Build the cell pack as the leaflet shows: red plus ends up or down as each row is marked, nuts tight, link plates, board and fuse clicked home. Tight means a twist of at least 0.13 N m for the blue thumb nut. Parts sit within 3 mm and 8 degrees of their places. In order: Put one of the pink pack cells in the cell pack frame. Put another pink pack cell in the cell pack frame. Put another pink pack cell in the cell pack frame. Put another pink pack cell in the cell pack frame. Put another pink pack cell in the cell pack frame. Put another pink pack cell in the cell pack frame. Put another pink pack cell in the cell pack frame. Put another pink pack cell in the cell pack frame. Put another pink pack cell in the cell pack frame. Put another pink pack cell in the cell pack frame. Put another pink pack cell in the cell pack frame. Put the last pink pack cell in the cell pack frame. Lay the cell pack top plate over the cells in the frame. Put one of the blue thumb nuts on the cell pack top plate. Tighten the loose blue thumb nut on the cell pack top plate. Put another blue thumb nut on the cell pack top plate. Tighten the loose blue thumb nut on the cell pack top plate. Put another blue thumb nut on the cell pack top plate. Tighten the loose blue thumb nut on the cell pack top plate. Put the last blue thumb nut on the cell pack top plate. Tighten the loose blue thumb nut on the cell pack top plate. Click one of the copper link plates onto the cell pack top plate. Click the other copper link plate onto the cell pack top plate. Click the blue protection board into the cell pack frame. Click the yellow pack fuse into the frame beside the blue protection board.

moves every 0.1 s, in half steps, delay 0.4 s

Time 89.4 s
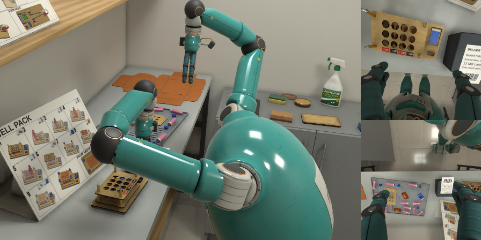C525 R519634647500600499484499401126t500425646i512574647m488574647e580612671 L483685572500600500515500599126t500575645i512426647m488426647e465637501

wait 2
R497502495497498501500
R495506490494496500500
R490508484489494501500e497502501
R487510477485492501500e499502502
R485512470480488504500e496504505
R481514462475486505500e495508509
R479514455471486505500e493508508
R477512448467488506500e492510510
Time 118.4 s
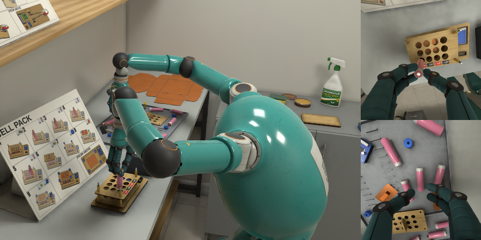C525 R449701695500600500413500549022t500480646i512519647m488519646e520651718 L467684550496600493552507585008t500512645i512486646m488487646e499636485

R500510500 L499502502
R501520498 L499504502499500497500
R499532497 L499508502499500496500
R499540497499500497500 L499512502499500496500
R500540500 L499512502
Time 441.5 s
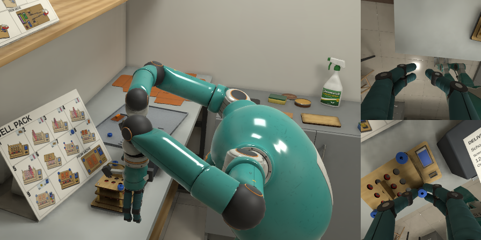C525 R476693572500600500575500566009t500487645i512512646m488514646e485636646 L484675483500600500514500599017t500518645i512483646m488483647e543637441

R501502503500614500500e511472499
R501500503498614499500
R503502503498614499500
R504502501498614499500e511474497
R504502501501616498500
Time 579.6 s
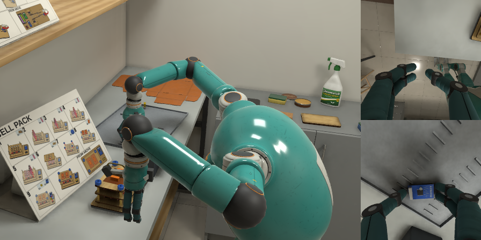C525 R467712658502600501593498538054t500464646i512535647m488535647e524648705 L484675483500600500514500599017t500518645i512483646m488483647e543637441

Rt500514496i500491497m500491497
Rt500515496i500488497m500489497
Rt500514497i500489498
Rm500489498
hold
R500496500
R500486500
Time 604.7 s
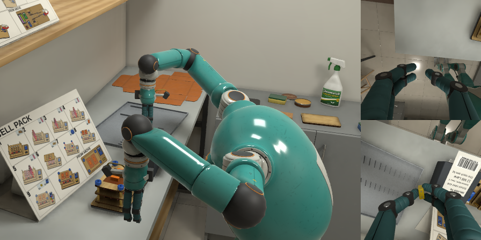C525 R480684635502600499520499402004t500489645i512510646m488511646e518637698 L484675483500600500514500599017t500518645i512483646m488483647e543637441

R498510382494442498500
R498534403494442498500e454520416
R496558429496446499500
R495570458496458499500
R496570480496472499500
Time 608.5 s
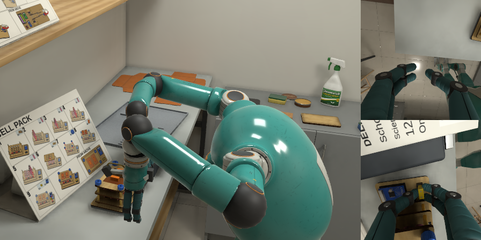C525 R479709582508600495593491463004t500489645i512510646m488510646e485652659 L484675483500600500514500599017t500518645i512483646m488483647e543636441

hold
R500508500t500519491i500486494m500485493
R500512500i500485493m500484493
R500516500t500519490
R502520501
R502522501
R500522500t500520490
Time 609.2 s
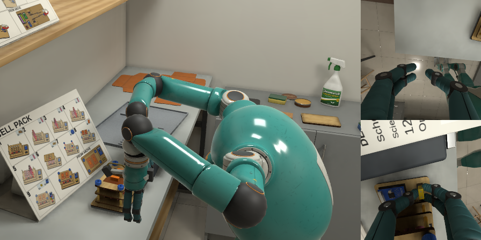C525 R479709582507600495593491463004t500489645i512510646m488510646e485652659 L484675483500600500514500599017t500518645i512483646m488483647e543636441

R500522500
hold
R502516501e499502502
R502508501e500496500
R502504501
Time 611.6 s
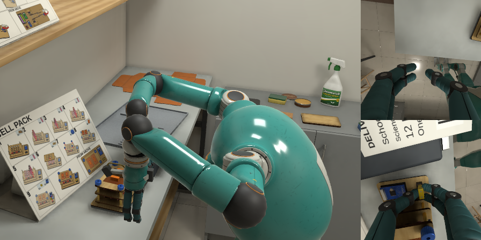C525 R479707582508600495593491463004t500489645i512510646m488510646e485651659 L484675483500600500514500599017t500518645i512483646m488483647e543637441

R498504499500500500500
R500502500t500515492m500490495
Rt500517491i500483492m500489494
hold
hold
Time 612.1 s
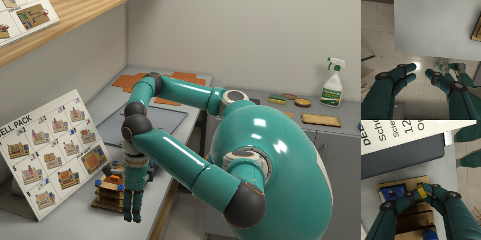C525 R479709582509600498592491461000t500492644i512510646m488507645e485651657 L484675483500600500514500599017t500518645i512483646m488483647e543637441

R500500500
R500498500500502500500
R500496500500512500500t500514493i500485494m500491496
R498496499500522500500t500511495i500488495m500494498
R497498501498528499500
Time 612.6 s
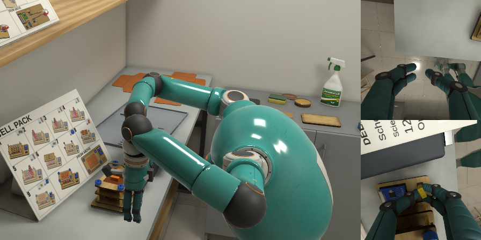C525 R479709582509600497592491461000t500492644i512510646m488507645e485651657 L484675483500600500514500599017t500518645i512483646m488483647e543637441

R497500501497530501500
R500502500499524502500m500493497
R500504500500516500500
R500504500500510500500
R500506500
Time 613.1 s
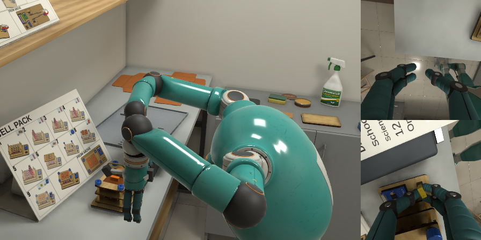C525 R479708582508600496585491448000t500491644i512510646m488507645e485651658 L484675483500600500514500599017t500518645i512483646m488483647e543637441

R500504500
hold
Rt500513494i500486494m500491496
Rt500515492i500484492m500490495
Rt500517491i500483492m500488495
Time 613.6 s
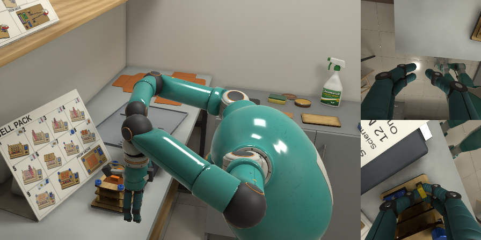C525 R478709582507600495577491437000t500491644i512510646m488508645e485651659 L484675483500600500514500599017t500518645i512483646m488483647e543637441

Rt500515493i500485493m500490496
Rt500511495i500487494m500494497
R500500500t500512494m500493497
R500498500t500514493i500485493m500491496
R498498499t500513494i500486494m500492497e501492498
Rt500511494i500487494m500493497
R498500499500502500500
R498502499t500511495
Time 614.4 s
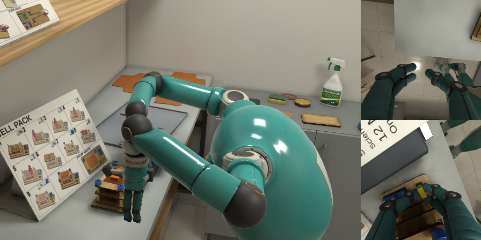C525 R478709582507600495577491437000t500491644i512510646m488507645e485651659 L484675483500600500514500599017t500518645i512483646m488483647e543637441

R498506499
R498508499t500513494i500486494m500492497
R498510499t500515493i500484493m500491496
R498510499t500517491i500483492m500489495
hold
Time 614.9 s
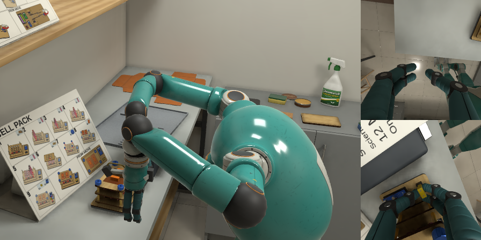C525 R478709582507600495577491436000t500491644i512510646m488507645e485650659 L484675483500600500514500599017t500518645i512483646m488483647e543637441

hold
hold
R498512499t500519489i500480490m500487494
R498514499t500520489i500479490
R498520499
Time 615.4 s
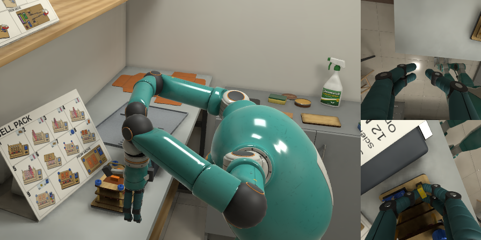C525 R478709582507600495577491436000t500492644i512510646m488507645e485651659 L484675483500600500514500599017t500518645i512483646m488483647e543637441

R498524499
R498526499t500521488i500482492m500486494
R496528499
R496528499
hold
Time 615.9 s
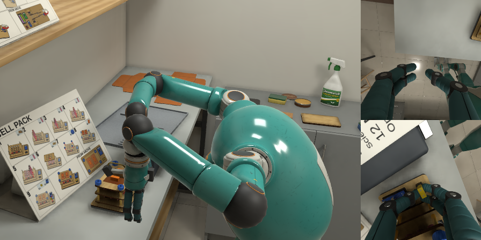C525 R478710582507600494577491437000t500492644i512509646m488505644e485651659 L485675483500600500514500599017t500518645i512483646m488483647e543637441

R496520499
R496510499
R498506499
R498504499
hold
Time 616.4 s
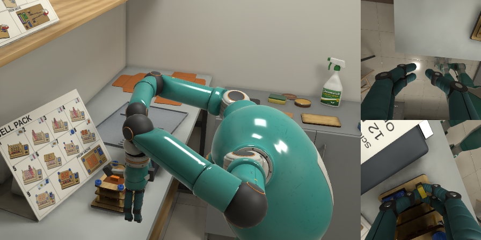C525 R478710582506600494577491437000t500492643i512510646m488505643e485651659 L485675483500600500514500599017t500518645i512483646m488483647e543637441

R499504497
hold
hold
R498500499
R498498499
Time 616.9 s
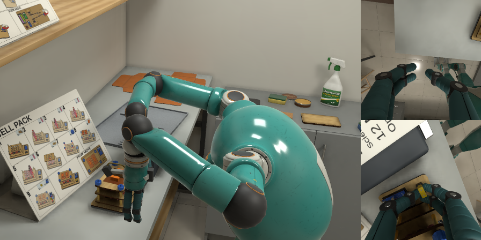C525 R478710582507600495577491437000t500492643i512510646m488505644e485651659 L484675483500600500514500599017t500518645i512483646m488483647e543637441

R498492499
R498488499
R498488499
R500492500t500515492i500485493m500490495
Rt500513494i500486494m500492496
hold
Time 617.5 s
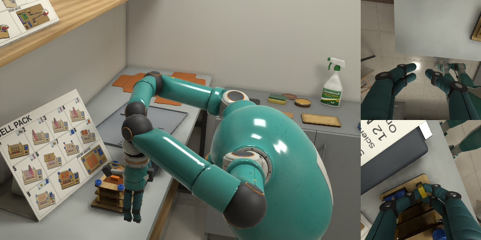C525 R478709582507600495577491436000t500493643i512510646m488505644e485651659 L484675483500600500514500599017t500518645i512483646m488483647e543637441

hold
R500502500501498496500
R500504500502496494500
R501508498502496494500
R501510498501496496500
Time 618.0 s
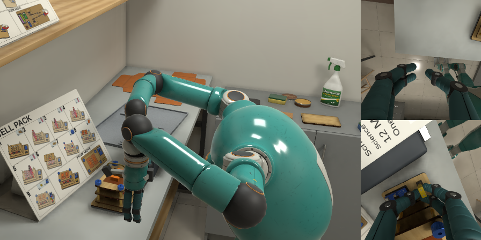C525 R478707582507600495577491436000t500492644i512510646m488505644e485650659 L484675483500600500514500599017t500518645i512483646m488483647e543637441

R500508500
hold
R500502500
hold
Rt500515492m500491495
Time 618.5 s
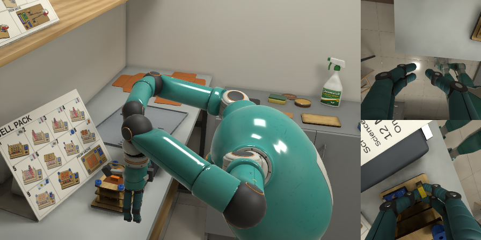C525 R478708582511599496578489439000t500492644i512510646m488505644e485651658 L484675483500600500514500599017t500518645i512483646m488483647e543637441

Rt500514493m500492496
hold
hold
R500502500
hold
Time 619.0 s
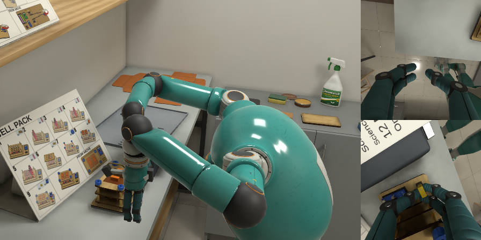C525 R478709582511599496578489439000t500492644i512510647m488504644e485651658 L484675483500600500514500599017t500518645i512483646m488483647e543637441

R500504500
hold
Rt500515492i500485493
Rt500517491i500483492m500490495
Rt500520489i500481491m500488494
Rt500520488
Rt500521488i500480490m500487493
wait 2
R500500500
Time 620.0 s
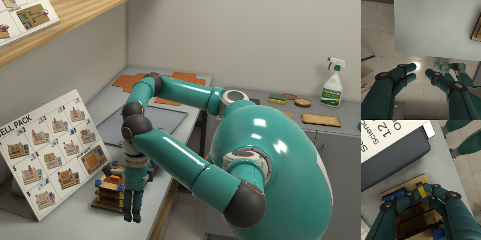C525 R478709582511599496578489439000t500492644i512510646m488504644e485651658 L484675483500600500514500599017t500518645i512483646m488483647e543637441

R500498500
R498498499500502500500t500518491i500482492m500489495
Rt500513494i500485494m500493497
R499500497500504500500
R499502497m500492496
R499506497t500515492i500484493m500491496
R499508497t500517491i500482492m500489495
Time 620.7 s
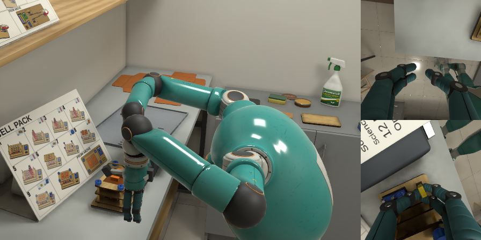C525 R478709582511599496578489438000t500493644i512511647m488504643e485651658 L484675483500600500514500599017t500518645i512483646m488483647e543637441

R499510497t500520489i500481491m500488494
R499510497t500521488i500480490m500487493
R499510497i500479490
hold
hold
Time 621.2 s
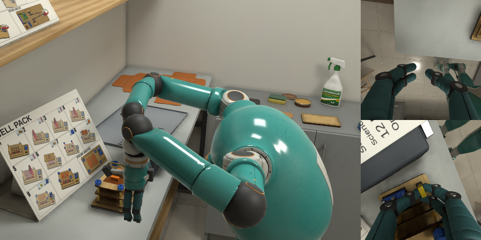C525 R478709582511599496577489437000t500492644i512511647m488504644e485652658 L484675483500600500514500599017t500518645i512483646m488483647e543637441

R499506497
R499504497
R499500497500498500500
R499498497500496500500
R499500497500492500500
R499502496500492500500e499494496
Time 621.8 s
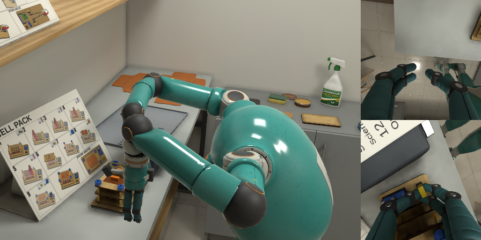C525 R478710582511599496577489437000t500493644i512510647m488503643e485652658 L484675483500600500514500599017t500518645i512483646m488483647e543637441

R497504495
R497506497498498499500
R499506497
hold
Rm500490495
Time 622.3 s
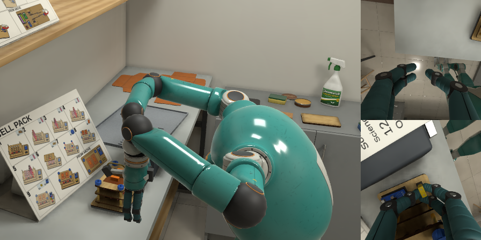C525 R478709582511599497580489441000t500493644i512511647m488503643e485651657 L484675483500600500514500599017t500518645i512483646m488483647e543637441

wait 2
R499504496
R499502496
R497500495
R497498495500502500500
R497498495500504500500
R498502493499506502500
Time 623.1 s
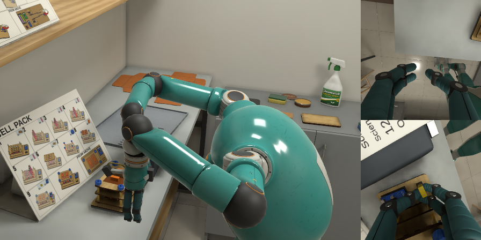C525 R478710582512599496580488441000t500493644i512511647m488501643e485651657 L484675483500600500514500599017t500518645i512483646m488483647e543637441

R498506493
R497508495i500478489m500491495
R497510495
R498512493
Rm500492496
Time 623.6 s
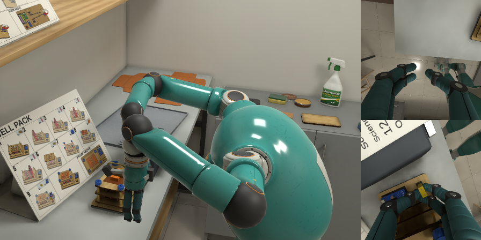C525 R478709582511599497579489439000t500493644i512511647m488501643e485651657 L484675483500600500514500599017t500518645i512483646m488483647e543637441

Ri500480491m500491496
hold
hold
R496512494t500521487i500478489m500491495
R496516494t500522487
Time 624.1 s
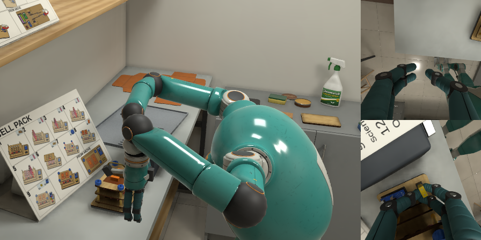C525 R478710582511599496579489439000t500493643i512511647m488500642e485651657 L484675483500600500514500599017t500518645i512483646m488483647e543637441

R496520494
R497524495t500520488i500477489m500490495
R499528496
R498530493
hold
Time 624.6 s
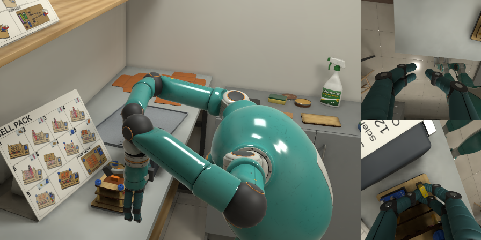C525 R478710582511599496579489439000t500494642i512511647m488500642e485652657 L484675483500600500514500599017t500518645i512483646m488483647e543637441

R500528494
R499518496
R499510496
R500504494
R500500494
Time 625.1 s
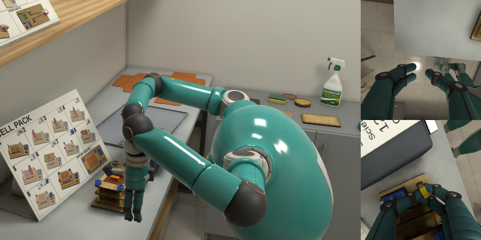C525 R478710582510599496579489439000t500495642i512511646m488500642e485652657 L485675483500600500514500599017t500518645i512483646m488483647e543637441

hold
hold
hold
R497498495
R497494495
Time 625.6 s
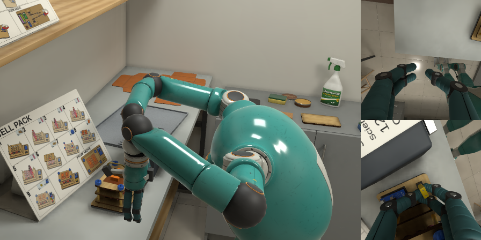C525 R478710582511599496579489439000t500495642i512511647m488499642e485652657 L484675483500600500514500599017t500518645i512483646m488483647e543637441

R499490496
R499486496t500520488i500479490
R497486495
R497490495
hold
hold
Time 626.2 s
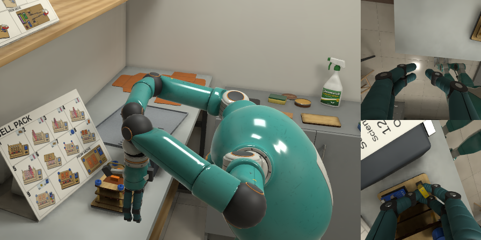C525 R478709582511599496579489439000t500495642i512510647m488499642e485651657 L484675483500600500514500599017t500518645i512483646m488483647e543637441

R497496495
hold
hold
hold
R499500497501506498500
R498502499499514496500
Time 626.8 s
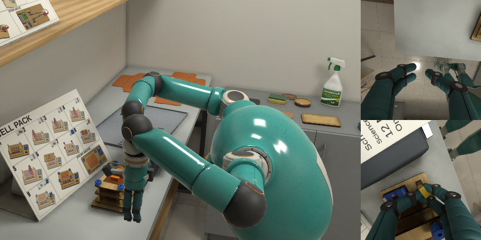C525 R478707581511599496579489439000t500495642i512510647m488499642e485650657 L484675483500600500514500599017t500518645i512483646m488483647e543637441

R497504503501522492500
R496506505501526492500
R496510505502522494500e502500507
R494510504502518494500e502500507
R493510502e500500500
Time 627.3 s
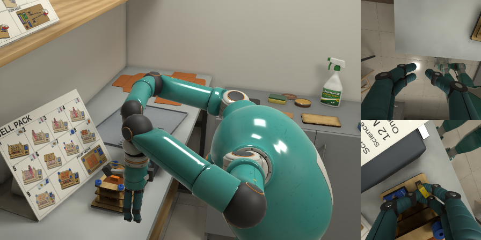C525 R478708582513599495574487434000t500495642i512510647m488499642e485651657 L484675483500600500514500599017t500518645i512483646m488483647e543637441

Re499504497
R490506499
hold
hold
R492502499503500499500t500516492i500481491m500491496
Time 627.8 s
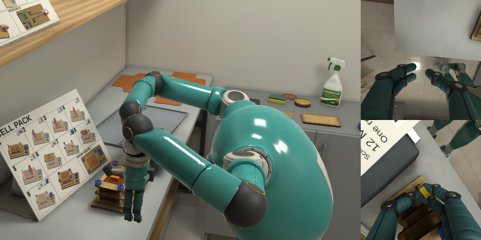C525 R479709583516598494564485425000t500496642i512511647m488500642e485651659 L485675483500600500514500599017t500518645i512483646m488483647e543637441

R494500500502496501500t500514493i500482492m500493496
R497496501501492503500t500512494i500484493m500494497
R499494502501488504500t500511494i500485493m500495497
R503490505501486504500m500496498
R506488508500484506500t500510495m500497499
R506488508500484506500i500486494m500497499
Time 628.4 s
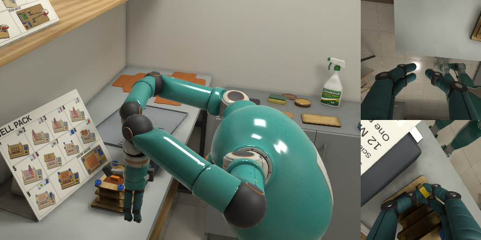C525 R479709583515599494566485427000t500496643i512511647m488500642e485651659 L484675483500600500514500599017t500518645i512483646m488483647e543637441

R506488506500484506500
R505490504501486504500t500509495m500497499
R503494503501490504500
R501498503t500509496m500498499
hold
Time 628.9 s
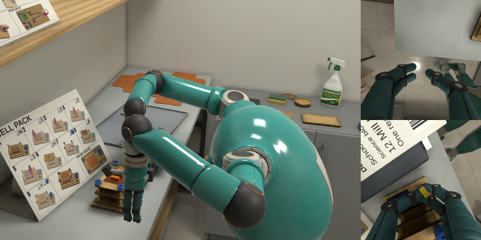C525 R479707584510599495576489436000t500495643i512511647m488501643e486650661 L484675483500600500514500599017t500518645i512483646m488483647e543637441

Ri500487494
R500500500
hold
hold
R500490500
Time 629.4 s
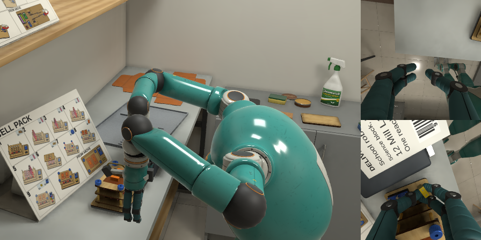C525 R480705585507600496581492442000t500495643i512511647m488501643e486649661 L484675483500600500514500599017t500518645i512483646m488483647e543637442

R501474503
R503450505500502500500e508466502
R503428511501504498500
R495422530501506498500
R485432552501508498500
R470456574499508497500
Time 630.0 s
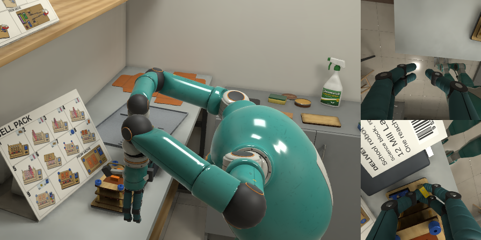C525 R480702585507600496581492442000t500495643i512511647m488501643e487647661 L484675483500600500514500599017t500518645i512483646m488483647e543637442

R455480593499508497500
R447496605501508496500e538506569
R444500606501508496500
R444500606501510498500
R444502606501510498500
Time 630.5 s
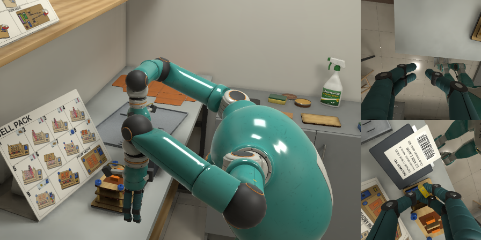C525 R477685596508600495578490438000t500495643i512511647m488501643e492639670 L484675482500600500514500599017t500518645i512483646m488483647e543637441

R448512603503508499500
R451524600503508499500e524512531
R451542598501508498500e522514528
R455556595501510498500
R456562591501510498500
